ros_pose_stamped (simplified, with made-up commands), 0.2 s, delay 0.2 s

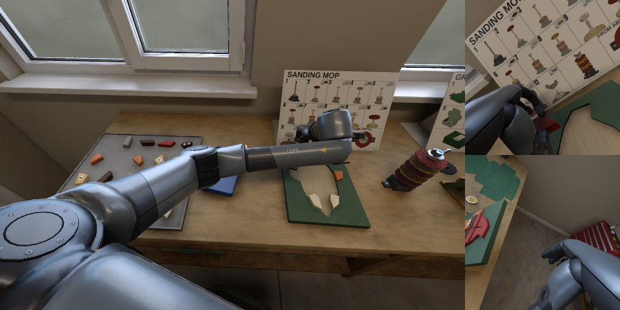R 488 -585 1182, -12 21 -97, -13 -97 -19, 96, tips 17 -13 122, 29 106 123, 6 107 125, -18 107 121. L 656 -44 855, 0 0 -100, -91 -41 0, 11, tips 17 -27 108, 25 -64 109, 6 -45 63, -14 -43 56. Base. Head 22 48. Camera 123 30 1341, 62 25 -74, 37 -93 0
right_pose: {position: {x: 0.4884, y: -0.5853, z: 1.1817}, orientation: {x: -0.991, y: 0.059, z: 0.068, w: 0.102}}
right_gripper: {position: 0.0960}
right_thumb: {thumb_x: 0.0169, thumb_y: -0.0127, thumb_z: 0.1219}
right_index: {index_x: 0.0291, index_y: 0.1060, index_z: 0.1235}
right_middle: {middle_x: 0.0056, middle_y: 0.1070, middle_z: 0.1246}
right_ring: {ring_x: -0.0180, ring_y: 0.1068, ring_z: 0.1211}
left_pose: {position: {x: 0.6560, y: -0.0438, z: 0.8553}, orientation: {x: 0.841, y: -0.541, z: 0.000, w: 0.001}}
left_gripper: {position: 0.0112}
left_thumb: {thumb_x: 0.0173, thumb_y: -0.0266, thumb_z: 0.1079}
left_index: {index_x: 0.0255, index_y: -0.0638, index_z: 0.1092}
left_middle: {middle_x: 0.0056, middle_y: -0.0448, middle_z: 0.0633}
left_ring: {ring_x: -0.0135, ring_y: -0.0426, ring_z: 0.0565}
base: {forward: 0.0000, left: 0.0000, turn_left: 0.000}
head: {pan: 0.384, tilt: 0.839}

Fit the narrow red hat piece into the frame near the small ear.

right_pose: {position: {x: 0.4885, y: -0.5859, z: 1.1813}, orientation: {x: -0.991, y: 0.059, z: 0.069, w: 0.102}}
right_thumb: {thumb_x: 0.0168, thumb_y: -0.0127, thumb_z: 0.1219}
left_pose: {position: {x: 0.6615, y: -0.1092, z: 0.8301}, orientation: {x: 0.841, y: -0.541, z: -0.003, w: 0.000}}
left_gripper: {position: 0.0000}
left_thumb: {thumb_x: 0.0185, thumb_y: -0.0305, thumb_z: 0.1060}
left_index: {index_x: 0.0245, index_y: -0.0577, index_z: 0.1066}
left_middle: {middle_x: 0.0056, middle_y: -0.0449, middle_z: 0.0633}
left_ring: {ring_x: -0.0134, ring_y: -0.0426, ring_z: 0.0564}
head: {pan: 0.382, tilt: 0.839}
